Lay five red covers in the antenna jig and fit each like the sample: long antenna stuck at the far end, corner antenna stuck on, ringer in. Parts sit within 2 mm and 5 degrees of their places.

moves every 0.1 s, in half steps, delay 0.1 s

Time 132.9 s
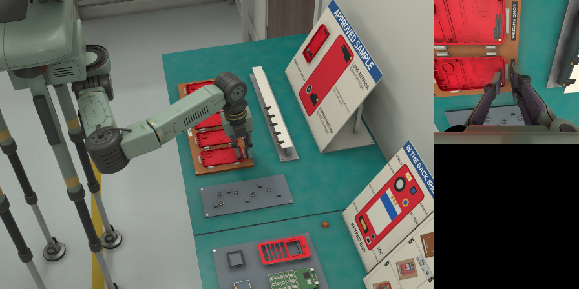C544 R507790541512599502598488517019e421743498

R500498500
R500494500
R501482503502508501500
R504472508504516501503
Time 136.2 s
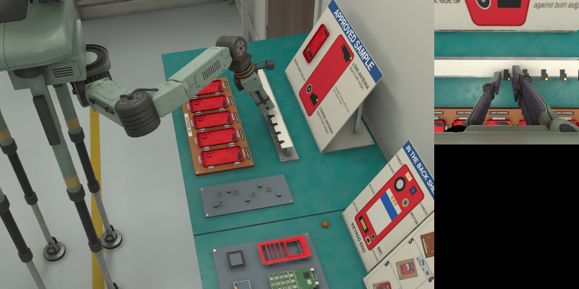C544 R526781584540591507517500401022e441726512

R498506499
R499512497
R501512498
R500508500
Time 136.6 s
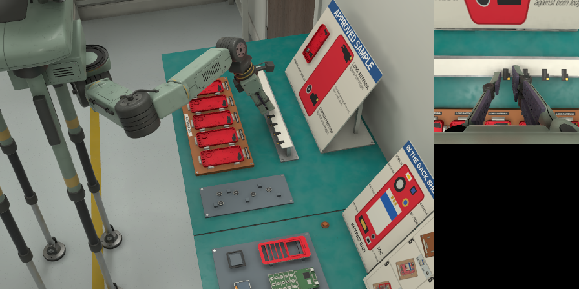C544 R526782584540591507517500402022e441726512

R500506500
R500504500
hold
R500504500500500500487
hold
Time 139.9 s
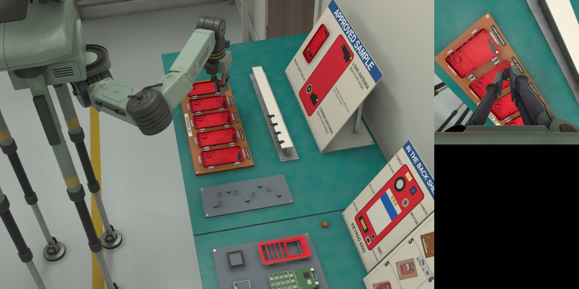C544 R490780606505599512592500461013e449728517

R451508529490462503500
R452508527489462502500
R452510527489464502500
R454514528489462500500
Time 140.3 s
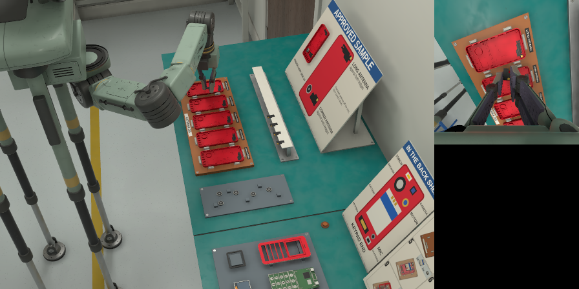C544 R480782612501600505599500488013e454726522

R454518528489462500500
R460522524489464500500
R473524516494474500500
R489522507496484501500
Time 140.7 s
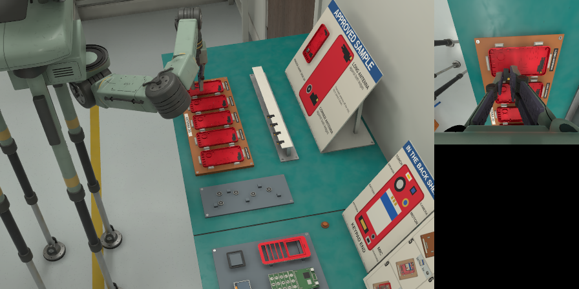C544 R471785617500600498599500513013e460725530

R497512503
R500504500500498500500
hold
hold
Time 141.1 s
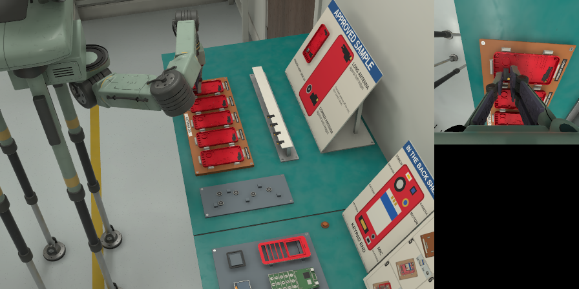C544 R469788618501600495597501523013e462726531

hold
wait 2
R500504500
R499506502500498500500
R497504501
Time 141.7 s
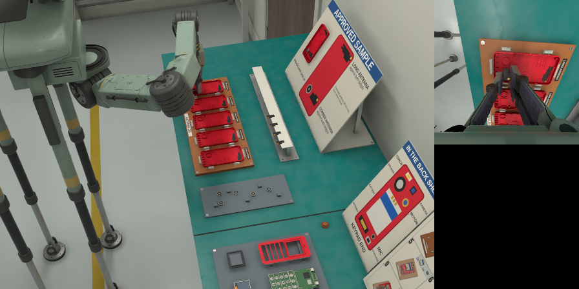C544 R469789618501600495597500523013e462726531

R496500499
R496500499
hold
hold
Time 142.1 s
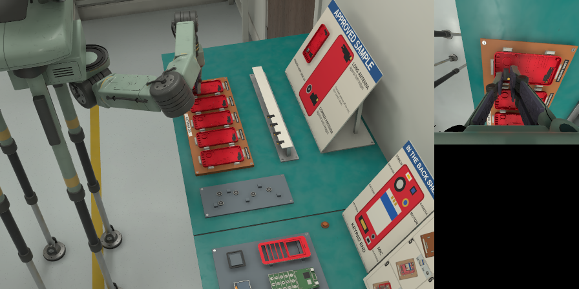C544 R468789618501600495597500524013e462726531

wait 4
R500500500500500500510
R500500500500500500506
hold
hold
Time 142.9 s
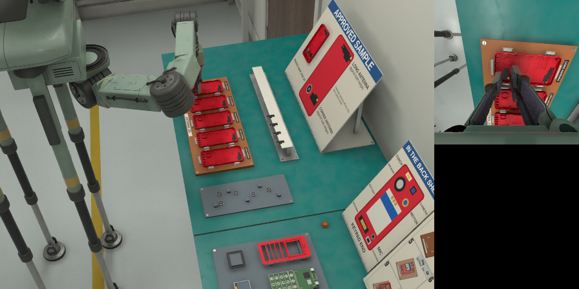C544 R468789618501600495597500524019e462726531

hold
hold
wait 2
R508496503505498493500
R514492507508494488500
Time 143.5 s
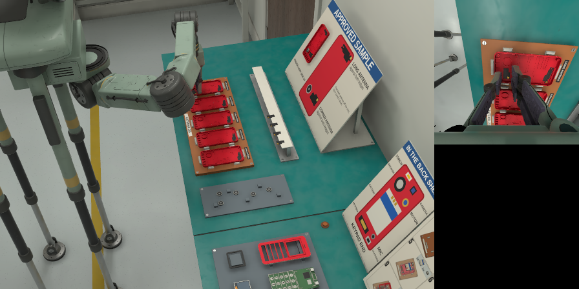C544 R468789618501600495597500524019e462726531

R516496510511492487500
R516502510511492487500
R509508505508496490500
R504510501
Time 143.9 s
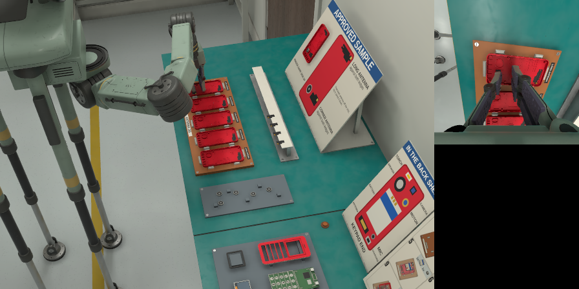C544 R472789620511599503595489528019e461728528

R500510500
R500506500
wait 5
R500500500
R500494500500502500500
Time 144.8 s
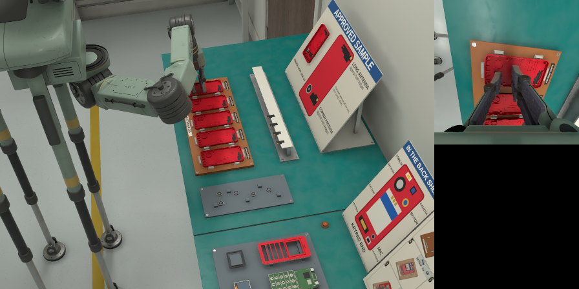C544 R472790620512599504595488528019e460729527

R506480494501510503500
R515470488503520503503
R527470478508530503500
R539476469509534503500
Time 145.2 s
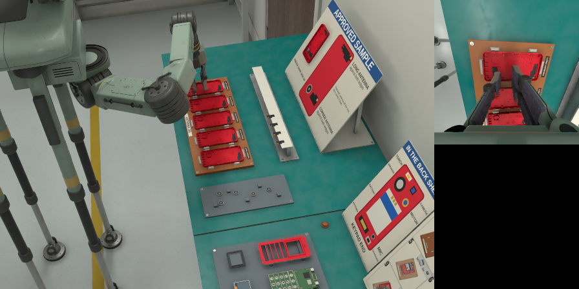C544 R473786619511599504597489521020e459728526

R545482463509538503500
R548486462509540503500
R546488461510538501500
R548488460510538501500
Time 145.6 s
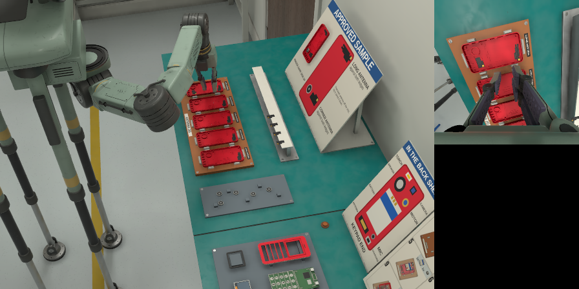C544 R483782611510599509599491490022e452728520

R548490462508538501500
R548492462509538499500
R546494461510538497500
R546494461510538497500
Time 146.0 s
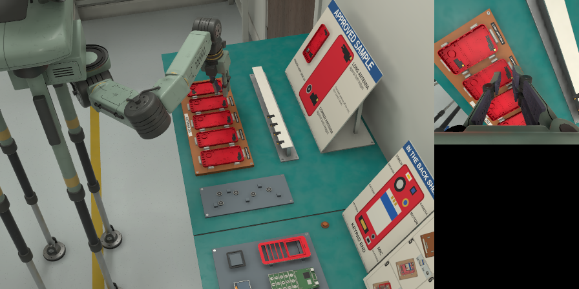C544 R493780602513598513592493462022e447729515

R547494464510538497500
R549494462510538497500
R548494460510538497500
R546496461508538496500
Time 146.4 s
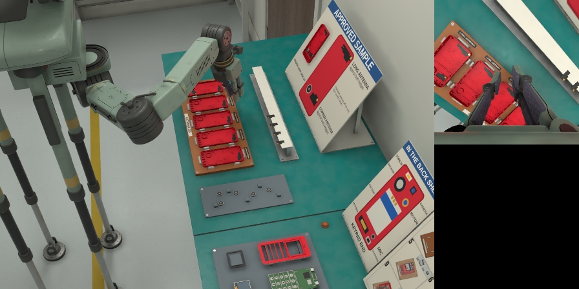C544 R502779595518597515580495440022e442730511

R548498460508538494500
R550498461509538493500
R548498460507538492500
R548498460507538492500
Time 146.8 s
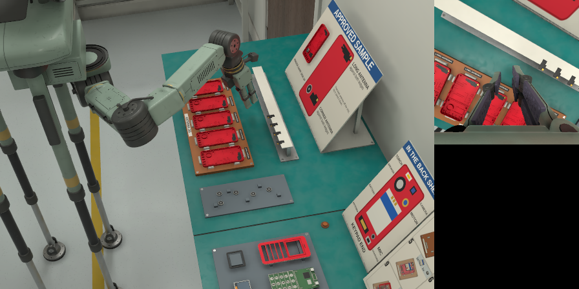C544 R514778586526595515558497418022e439731509

R548500462507538492500
R548502462507538492500
R545504463505538491500e499504497
R540508465503536491500
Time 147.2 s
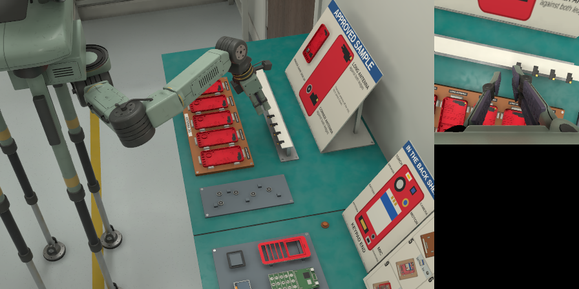C544 R524778577535593512533500406022e437730508

R524512479503526492500
R509514493501512496500
hold
R500504500
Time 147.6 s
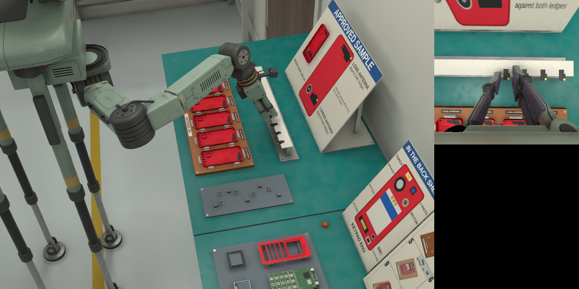C544 R528781574540591507518500402022e437731508

hold
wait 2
R500506500500502500500
R500512500
R500512500
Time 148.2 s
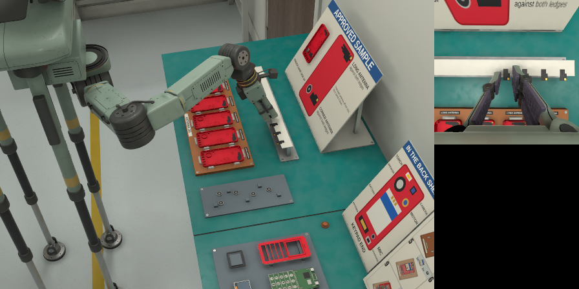C544 R528782574540591507517500401022e438731508

R499510502
hold
hold
R500504500500500500487
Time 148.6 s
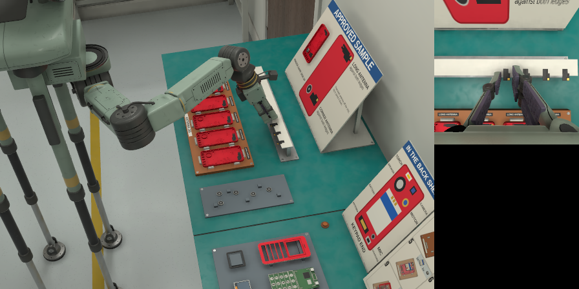C544 R528783574540591507517500401022e438732508

hold
hold
hold
hold
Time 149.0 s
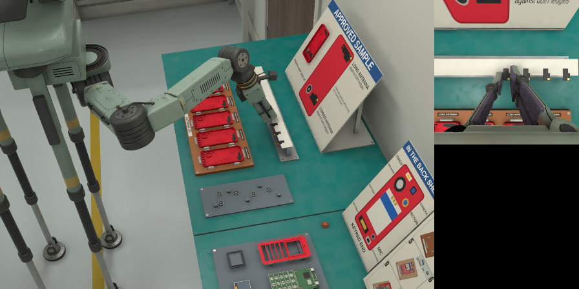C544 R528783574540591507517500401014e437732507

hold
hold
R500502500500500500490
hold
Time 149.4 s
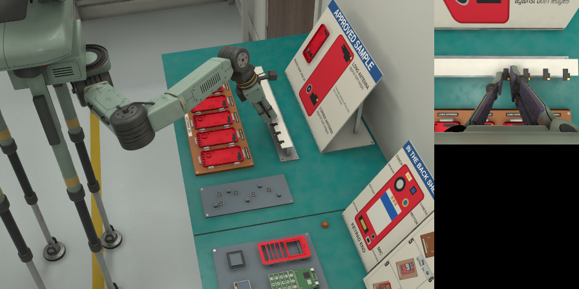C544 R528783574540591507517500401013e438732507

hold
hold
hold
R497488501499494502500
R492476504499488504500
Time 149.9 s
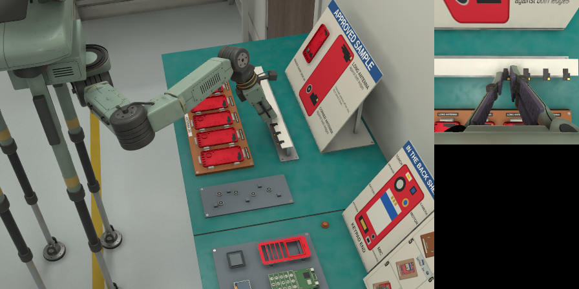C544 R528783574540591507517500401013e437732507

R477476511497476508500
R462486516497468509500
R455492520496462511500
R452496521496462511500
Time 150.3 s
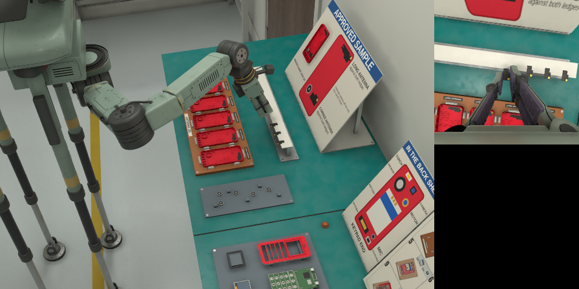C544 R523779576535593511532499405013e436732507

R452500521496462511500
R454500522494462511500
R454502522494462511500
R452502521493462508500
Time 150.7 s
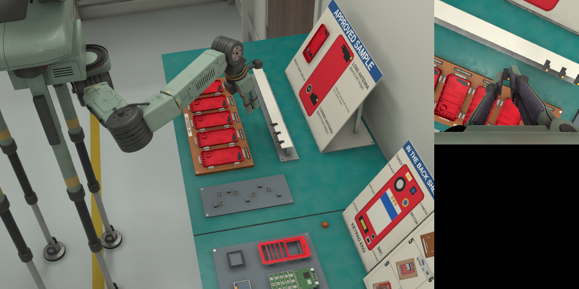C544 R513779580524596516558500418013e436733506

R453502519493464508500
R453504519493464508500
R452506521491462507500
R452506521491462507500
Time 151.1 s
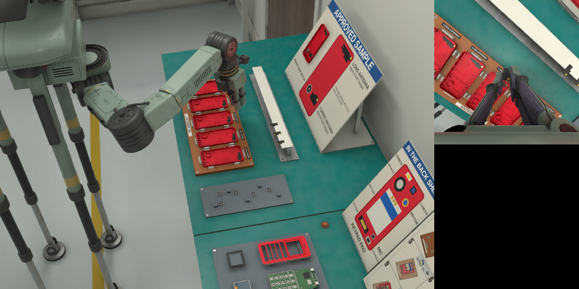C544 R504779584515597517575500434013e437733507

R453504519489462507500
R453506519489460507500
R455506520490462505500
R452508521490462505500
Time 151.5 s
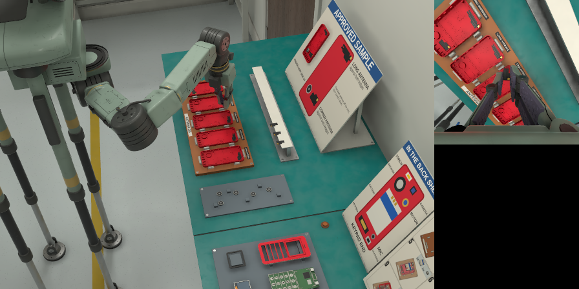C544 R493780589506599512592499461013e439733508

R453508519490462505500
R453510519489462502500
R455510518489462500500
R457512519489462500500
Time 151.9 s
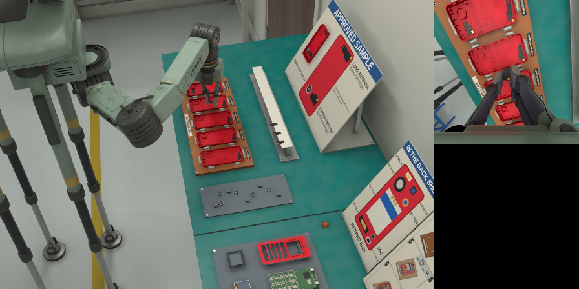C544 R483782593501600505599500488013e442732510

R457516519489462500500
R462520516489466500500
R473524511493472502500
R488522504496484501500
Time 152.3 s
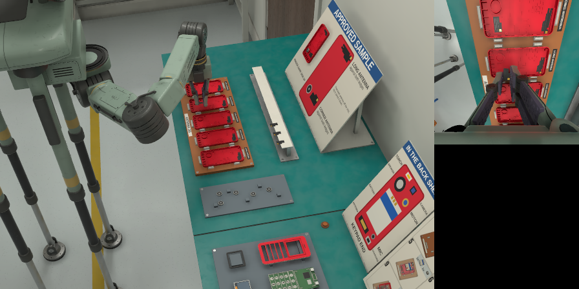C544 R474785597501600497599499516013e446732513

R497514501
R499506502500498500500
R500500500
hold
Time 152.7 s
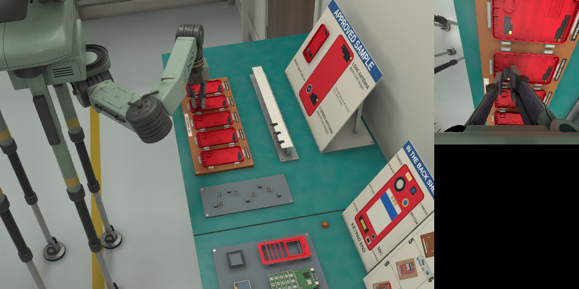C544 R473789598501600495597500523013e448733514

hold
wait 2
R500502500
R500504500
R498504499
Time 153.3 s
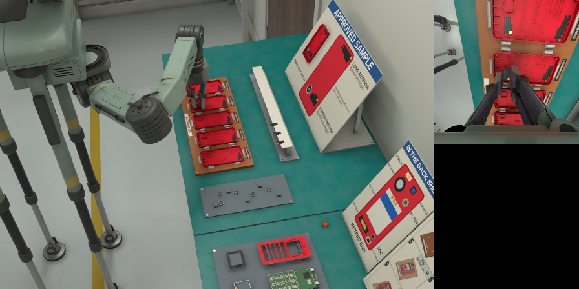C544 R473789597501600495597500523013e447733514

R496502499
hold
hold
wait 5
R500500500500500500510
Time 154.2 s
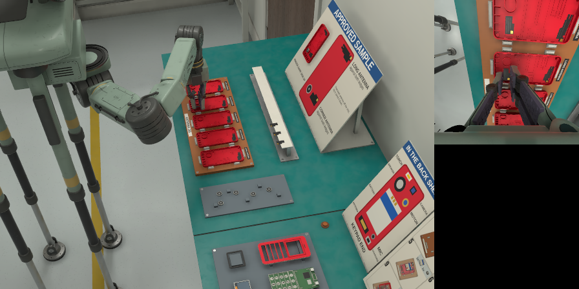C544 R472789597501600495597500523013e447733513

R500500500500500500506
hold
hold
hold
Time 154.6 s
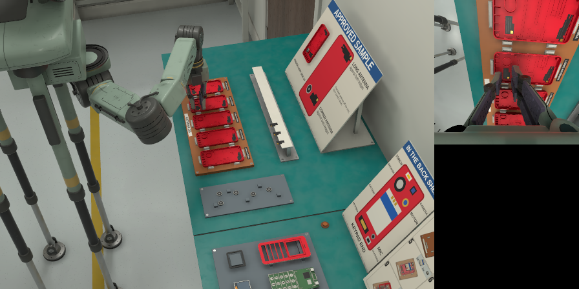C544 R472789597501600495597500523019e447733513

hold
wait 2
R507496505505496493500
R512492508508492488500
R516496508512490485500
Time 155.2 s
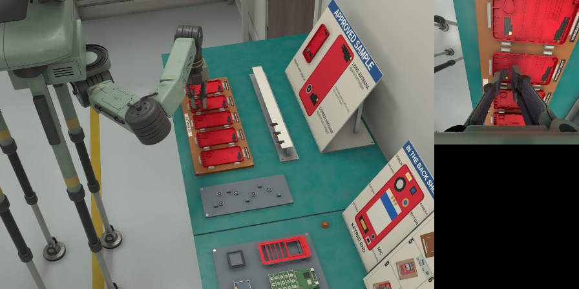C544 R473789598503600496597498524019e447733513

R514504507511492487500
R509508505507496492500
R504508501
R500510500
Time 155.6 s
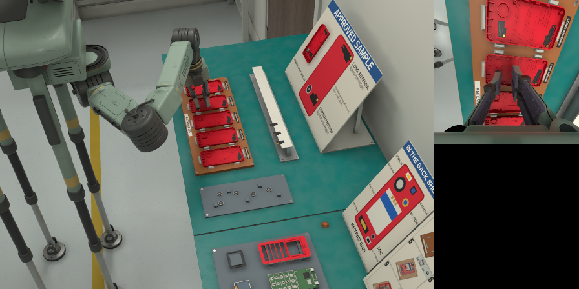C544 R475789599512599504595488529019e444737510

R500508500
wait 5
R500500500
R501494498
R506480496502510501500
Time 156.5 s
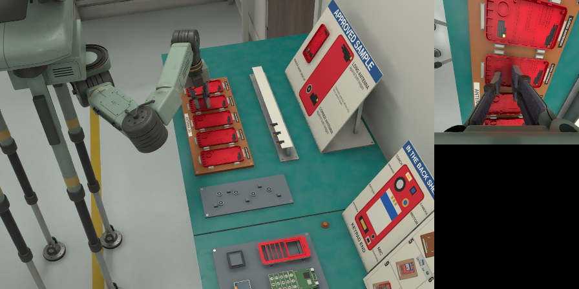C544 R475790599512599504595488529019e444737510

R513470492504520501503
R527470484508530503500
R536476477509536505500
R542480472509538503500
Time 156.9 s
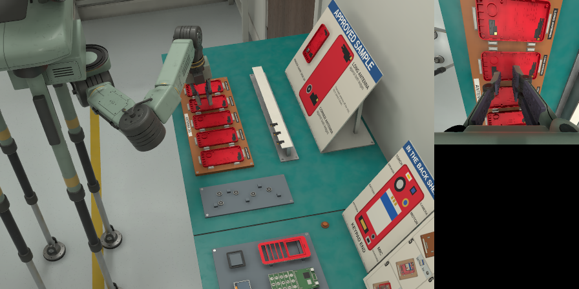C544 R478785597511599505598488516022e442736509

R544484471509538503500
R544488471510538501500
R544490471510538501500
R546492472509540499500
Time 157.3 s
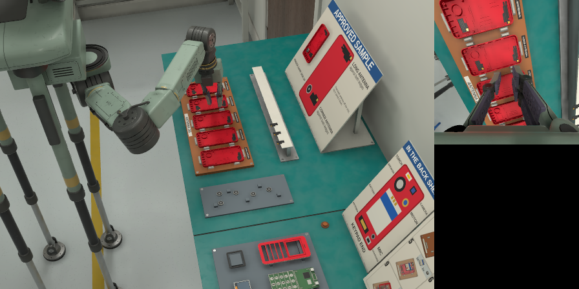C544 R487781591510599509599491488022e439736507

R546492472509540499500
R545492469509538499500
R545492469510538497500
R547494470510538497500
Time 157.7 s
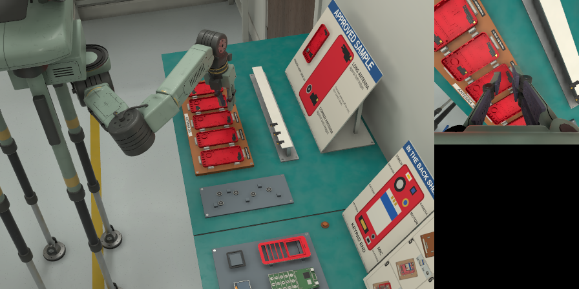C544 R497780585513598513591493459022e436736506

R546496472510538497500
R546496472510538495500
R547496470508538494500
R547496470508538494500
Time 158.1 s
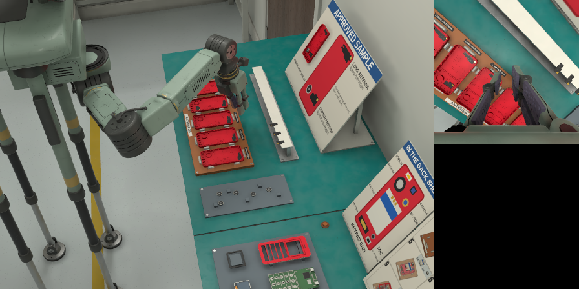C544 R506779580518597515578495438022e434736505

R544498471508538494500
R547498468507540492500
R545498469507538492500
R547498470507538492500
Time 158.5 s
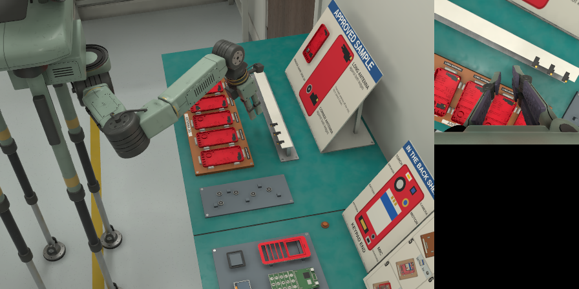C544 R517778572527595515555497416022e433736504

R544502471505536491500
R544506471505538491500
R539508474505536491500
R525512483503524492500
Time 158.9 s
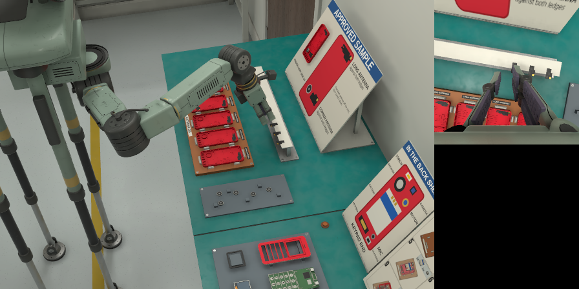C544 R526778566536593510529499404022e434735505

R511514493501512496500
R502510501
hold
hold
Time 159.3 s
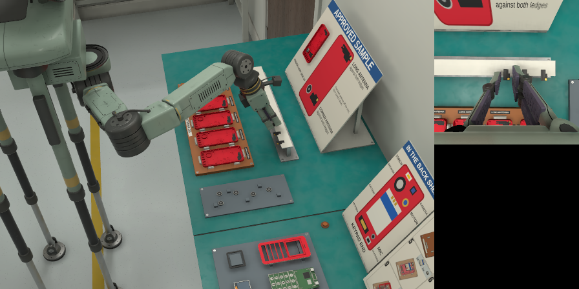C544 R530781564540592507518500402022e434735505

hold
hold
R498506499500502500500
R498512499
R500512500
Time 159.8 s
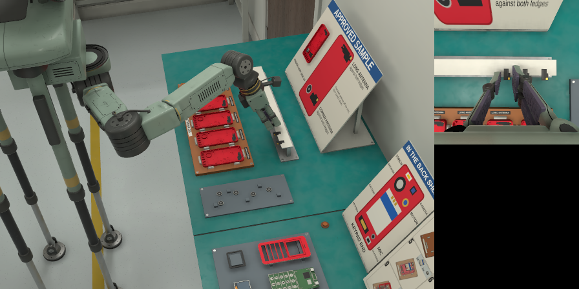C544 R530781564540591507517500402022e434736505

R502510501
hold
hold
R500504500500500500486
hold
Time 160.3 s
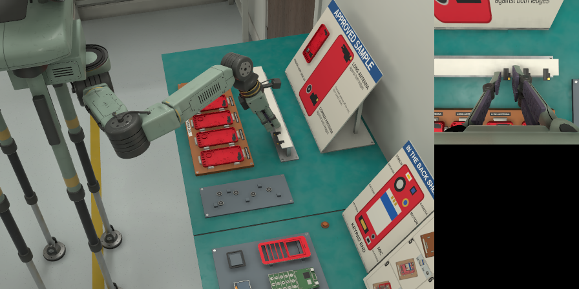C544 R530783564540591507517500401022e434736504

hold
hold
hold
hold
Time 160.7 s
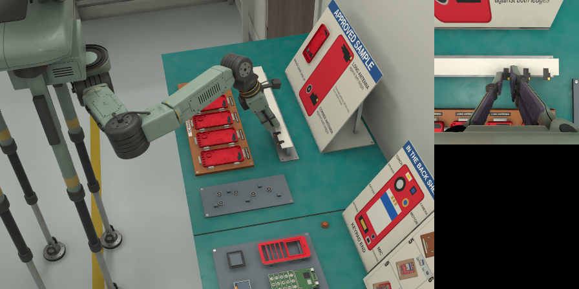C544 R529783564540591507517500401014e434737504

hold
hold
R499490502499494502500
R492478504499488504500
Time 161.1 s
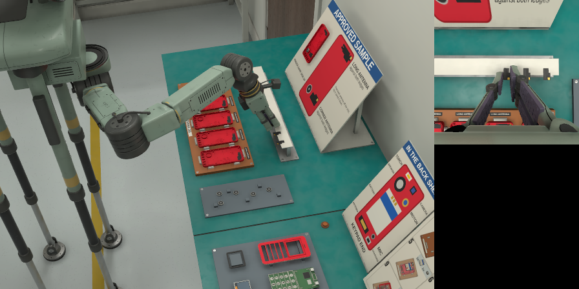C544 R529783564540591507517500401013e434737504

R476478506498478506500
R463486508497468508500e490512492
R455494512497462509500e490514492
R454498511496462511500
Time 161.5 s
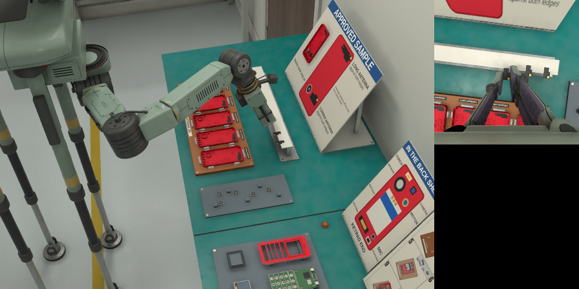C544 R525779565535593512532500405013e433737504

R454500511494462511500
R455502512494462511500
R455502514494462511500
R454502511494462511500
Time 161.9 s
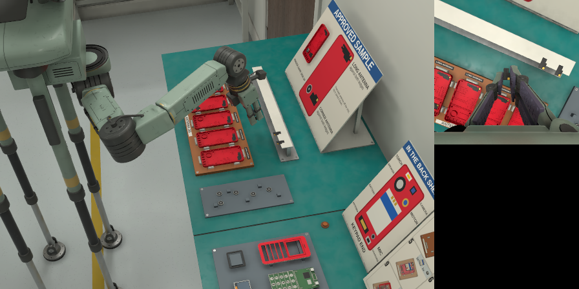C544 R515779568525596516557499418013e431738502

R454502511493462508500
R455504512491462507500
R454504511491462507500
R454504511491460507500
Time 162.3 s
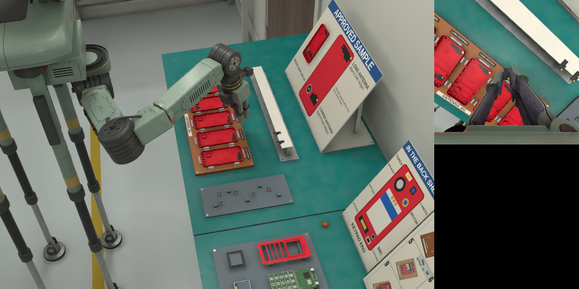C544 R507780570516597517575499434013e430739502

R454504509491460507500
R456504510489462507500
R456506510490464505500
R454506511490462505500
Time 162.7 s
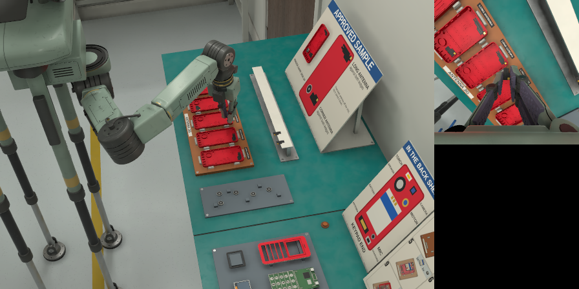C544 R496781572506599512592500462013e430739502

R454508509490462503500
R458508511489462502500
R456510510489462502500
R458512511489462500500
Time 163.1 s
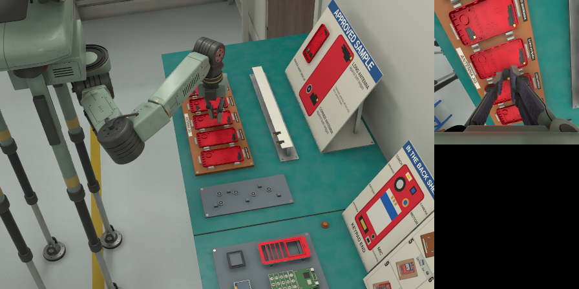C544 R486782575501600505599499489013e430738502

R459516509489462500500
R461520507489464500500e497490501
R475522506494474500500e491480501
R489522502496482501500e493480502
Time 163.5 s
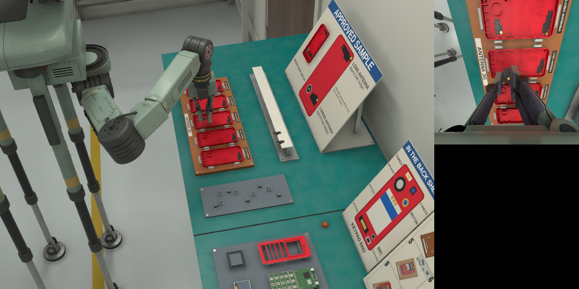C544 R478785577501600498599500516013e430738502

R497514501e497490501
hold
hold
hold
